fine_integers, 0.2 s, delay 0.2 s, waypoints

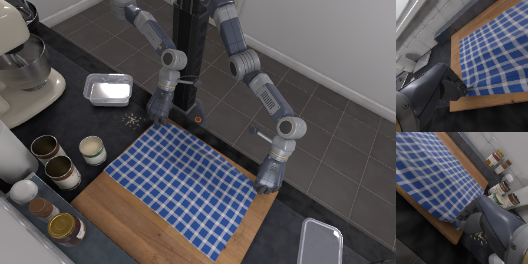R 488 311 963, 0 0 -100, 97 24 -1, 0, tips 16 38 125, 21 53 126, 4 53 125, -12 47 122, -27 49 110. L 492 720 963, 3 0 -100, -97 -24 -3, 0, tips 13 -37 126, 17 -50 125, 4 -49 126, -13 -47 122, -27 -49 109. Camera 918 659 1754, -50 -23 -83, -57 81 12
48759,31058,96345,-19393,-24691,87,0,1567,3836,12499,2082,5263,12631,403,5313,12544,-1233,4729,12192,-2713,4864,10950,49189,71984,96309,-24580,19248,-302,0,1313,-3690,12573,1696,-5045,12534,405,-4908,12610,-1284,-4662,12181,-2736,-4899,10926

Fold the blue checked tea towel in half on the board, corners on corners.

48838,30955,99231,-19684,-24707,-348,0,1767,6243,11534,2023,3893,12077,451,4643,12211,-1231,4769,12187,-2702,4861,10950,49194,72004,99291,-24531,19280,-336,0,1694,-6368,11508,1927,-3628,11993,481,-4123,12249,-1284,-4655,12181,-2799,-4928,10919
